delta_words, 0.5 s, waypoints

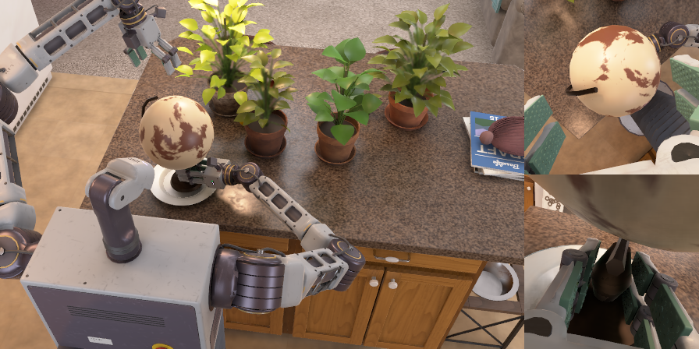R -227 1271 1205, -91 22 35, 36 -1 93, 35. L -272 891 1231, 25 97 4, 82 -19 -53, 112. Camera 1339, 1 73 68, 100 -1 0

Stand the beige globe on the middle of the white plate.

R left 1 down 4 near 1 tipaway 0 close 10 L right 0 tipaway 0
